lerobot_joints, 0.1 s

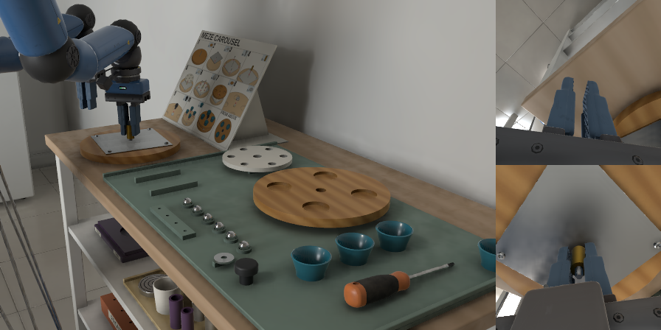R joints -46 21 76 0 -96 0, 414 133 49, 0 0 -100, 72 -69 0, 17. L joints 25 -3 110 0 -107 -167, 380 355 71, 0 0 -100, 62 -79 0, 14. Torso joints 818. Base. Camera -38 -1135 429, 50 80 -34, 85 -53 0
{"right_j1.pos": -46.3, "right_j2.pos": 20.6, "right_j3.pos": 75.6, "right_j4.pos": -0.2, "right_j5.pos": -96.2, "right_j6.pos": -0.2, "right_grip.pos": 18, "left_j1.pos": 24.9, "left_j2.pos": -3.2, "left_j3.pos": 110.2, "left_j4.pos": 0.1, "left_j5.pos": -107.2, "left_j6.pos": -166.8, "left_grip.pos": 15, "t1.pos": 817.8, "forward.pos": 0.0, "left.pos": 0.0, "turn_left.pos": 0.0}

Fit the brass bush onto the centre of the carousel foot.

{"right_j1.pos": -46.3, "right_j2.pos": 20.5, "right_j3.pos": 75.2, "right_j4.pos": -0.3, "right_j5.pos": -95.7, "right_j6.pos": -0.1, "right_grip.pos": 0, "left_j1.pos": 24.9, "left_j2.pos": -3.3, "left_j3.pos": 110.4, "left_j4.pos": 0.1, "left_j5.pos": -107.2, "left_j6.pos": -166.8, "left_grip.pos": 15, "t1.pos": 817.9, "forward.pos": 0.2, "left.pos": 0.0, "turn_left.pos": 0.0}
